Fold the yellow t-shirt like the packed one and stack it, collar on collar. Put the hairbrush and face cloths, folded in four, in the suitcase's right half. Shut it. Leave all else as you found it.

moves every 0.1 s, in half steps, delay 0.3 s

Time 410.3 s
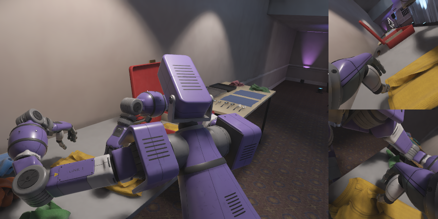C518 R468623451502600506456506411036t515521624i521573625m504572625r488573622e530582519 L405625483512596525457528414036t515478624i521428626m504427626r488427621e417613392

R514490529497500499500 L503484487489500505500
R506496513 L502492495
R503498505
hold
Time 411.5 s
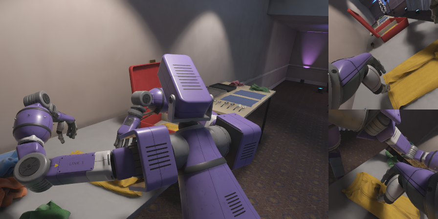C518 R475619463501600501456502410036t515521624i521573625m504572625r488573622e542585527 L406619481502600505456505411036t515479624i521428626m504427626r488427621e415608399

R505536506505500497500 L509538536489500505500
R504538503507500496500 L509542531490500507500
R501540502507500496500e495504498 L511542526492500506500
R500538500508500498500 L511546522491500504500
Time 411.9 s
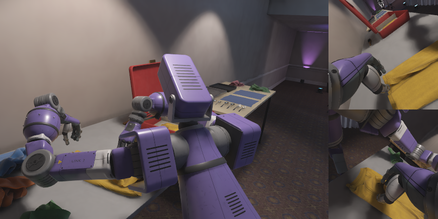C518 R476626466502600504456505410036t515521624i521573625m504572625r488573622e543588528 L407626489499600497455497410036t515479624i521428626m504427626r488427621e416610408

R500538500507500496500 L509548518493500504500
R499540498509500496500 L508548516491500504500
R497540495509500496500 L506546513491500504500e503508512
R487528482 L496532493495500503500
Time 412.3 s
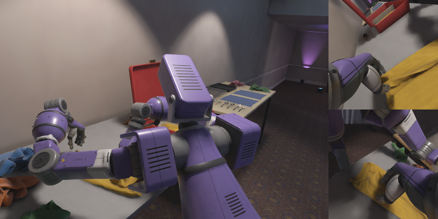C518 R477635466505599510456511411036t515521624i521573625m504572625r488573622e542589527 L409635495495599490456489411036t515479624i521428626m504427626r488427621e417613415

R474516470502500499500 L487518473
R468506462502500499500 L481506462
R465502461e458492474 L481502462
R464500464e456492470 L483500466
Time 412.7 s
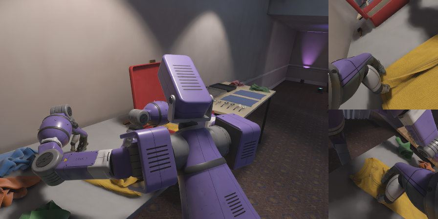C518 R476642465507599515456516412036t515521624i521573625m504572625r488573622e538591526 L410644496493598484456483412036t515479624i521428626m504427626r488427621e417615416

R463500465e463496474 L481500467
R461500466 L481500465
R462498468 L482500464
R464498468 L483498461
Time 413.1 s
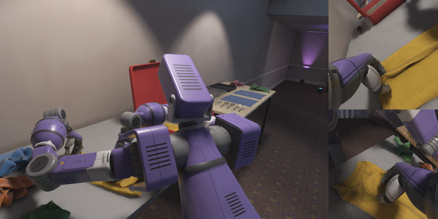C518 R469643457508598516456518412036t515521624i521573625m504572625r488573622e529590520 L406645489493599485456483412036t515479624i521428626m504427626r488427621e417614409

R467496469 L482494460
R474484475 L486482462
R480470483 L490468465
R489464492497500504500 L493460468502500499500
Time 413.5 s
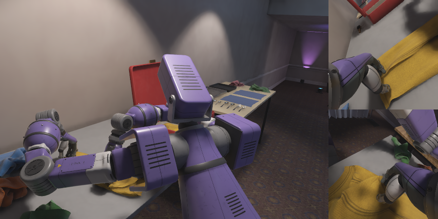C518 R461643450508598516456518412036t515521624i521572625m504572625r488573622e521591513 L403645481493599485456483412036t515479624i521428626m504427626r488427621e416613402

R498462496495500503500e503480501 L494456470504500498500
R509460505493500504500e515472513 L497458470505500497500
R515460513491500504500e526464521 L498458472509500496500
R522462518491500504500e534474528 L498460474509500496500
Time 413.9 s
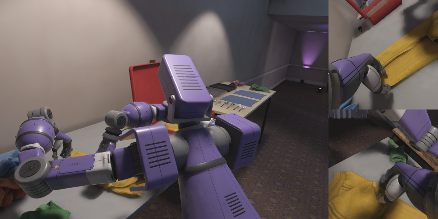C518 R456638446507599515456517412036t515521624i521572625m504572625r488573622e517589509 L400639473493599485456484412036t515479624i521428626m504427626r488427621e416610396

R528466522491500504500e540478532 L497462477509500496500
R532470524491500504500e543484532 L499468480506500495500
R536472527493500504500e545492533 L500470482506500495500
R536476529495500503500e546490531 L503474487507500496500
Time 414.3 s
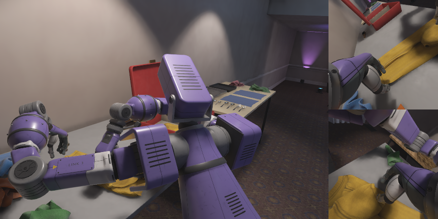C518 R459629448504599509456510411036t515521624i521572625m504572625r488573622e522582513 L399630467495599491456490411036t515479624i521428626m504427626r488427621e416606390

R536478529494500501500e548490530 L502476490505500497500
R534480528494500501500 L503480492504500498500
R531484527 L502484495504500498500
R526488521498500501500 L502486495504500498500
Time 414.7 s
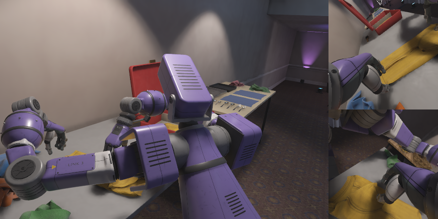C518 R466623453501600504456504411036t515521624i521572625m504572625r488573622e531580520 L400624464498600497456496411036t515479624i521428626m504427626r488427621e417603385

R518494514498500501500 L503492496504500498500
R510496506
L500500500
R500500500
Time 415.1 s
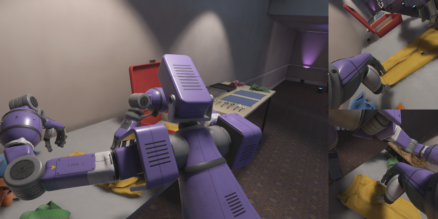C518 R473620458500600501455501410036t515521624i521572625m504572625r488573622e540580525 L400620463500600499455499410036t515479624i521428626m504427626r488427621e417602384

hold
B499500501
B496498508
B490494520
L502498499 B481490535
